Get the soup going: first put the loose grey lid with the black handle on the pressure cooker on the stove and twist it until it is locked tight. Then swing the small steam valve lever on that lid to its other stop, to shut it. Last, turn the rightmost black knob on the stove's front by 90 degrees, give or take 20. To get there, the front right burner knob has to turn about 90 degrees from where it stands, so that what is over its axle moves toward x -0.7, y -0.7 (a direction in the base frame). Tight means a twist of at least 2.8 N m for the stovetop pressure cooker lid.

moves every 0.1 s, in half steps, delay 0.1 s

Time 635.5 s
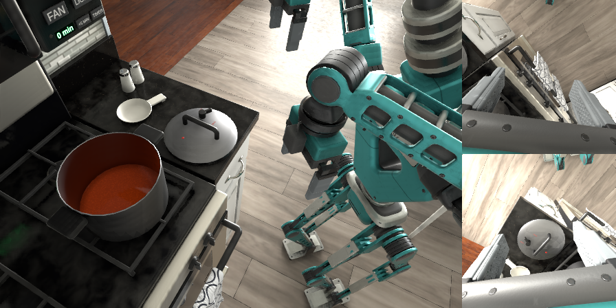C554 R534608419500600501530501405094e580581469 L535620326500600500530500405094e594579284

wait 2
R499500504500504500500
R496502509498510502500
R495502515498514502500
R494504521496520501500
R493506527495528503500
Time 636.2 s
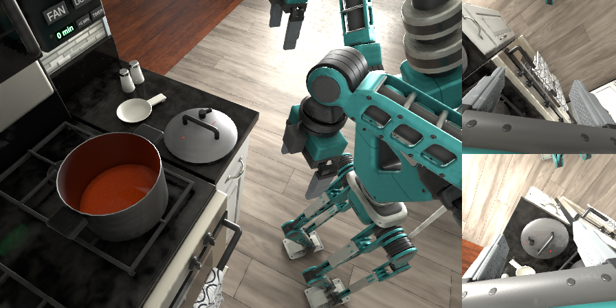C554 R533609422499600498520499402094e581582472 L535620326500600500530500405094e594579284

R491508535493532503500
R490510539492538500500
R489514543492542500500
R489518547492546500500
R488522549490550500500
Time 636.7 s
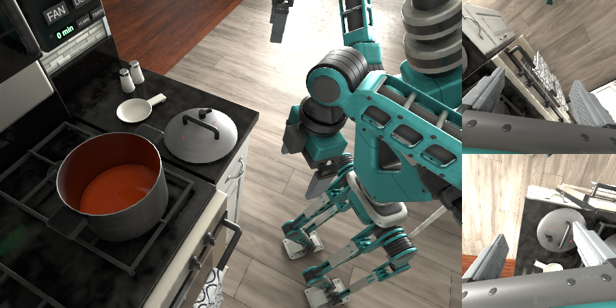C554 R531612433496600492482491402094e585589479 L535620326500600500531500405094e594579284

R486528548486554497500
R486532548485558495500
R486538548485560493500
R485546546485562491500
R482552539484562489500e502556531
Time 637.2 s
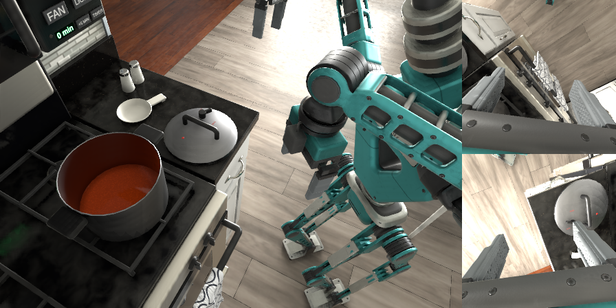C554 R527622446493598481433481428094e589601488 L535620326500600500531500405094e594579284

R482558531484562487500e496562530
R481562523485562485500e491564527
R479566514483562480500e486562522
R477568504484560478500e480566518
R475570491486558477500e473564513
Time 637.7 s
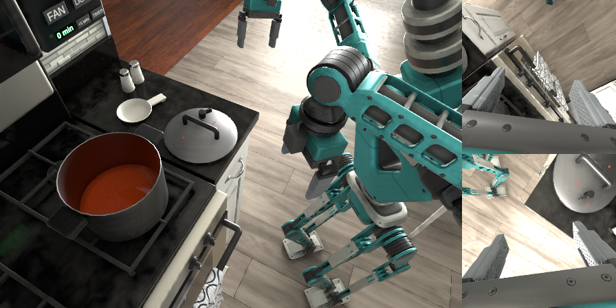C554 R521640452494595469402488481094e585619495 L535620326500600500530500405094e594579284

R474570478489556475500e468562508
R474568466491554474500e459560502
R472564454493552474500e452556497
R472560444497550475500e447546489
R476556436501548474500e442538482
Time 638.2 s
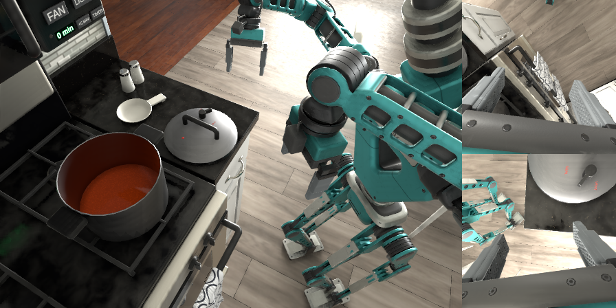C554 R514658441499593463406512532094e573634495 L535620326500600500531500405094e594580284

R477550430503546476500e439532478
R478544426506544481500e440522474 Le500498498
R483538423509542484500e439510469 Le500502502
R483530421513544486500e436502465
R487526424516544489500e438494461 Le500498500
